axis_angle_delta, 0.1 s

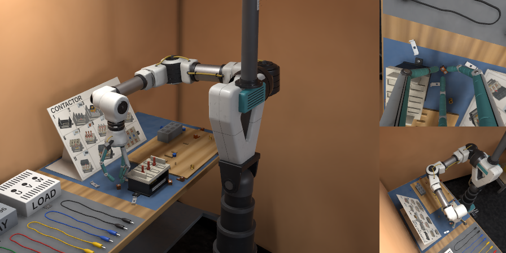R 403 184 866, 0 0 -100, 98 -18 0, 25, tips 0 -19 200, 16 9 200, -16 9 200. Base. Camera -804 1457 1886, 52 -74 -42, -81 -58 2

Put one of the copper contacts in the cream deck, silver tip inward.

position: 0.0 0.0 -2.0; gripper: 2.5; thumb: 0.0 0.0 0.0; index: 0.0 0.0 0.0; middle: 0.0 0.0 0.0
